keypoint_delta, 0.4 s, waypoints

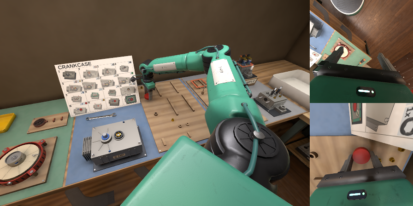R -43 575 702, 0 100 0, -46 0 89, 54. L -517 170 -50, 0 100 0, -66 0 -75, 110. Base. Head -49 42. Camera 598, 0 68 74, 100 0 0

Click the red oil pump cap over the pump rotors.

R490440459488500508512500496 L500500499500501500500500500 B500500500 E501500
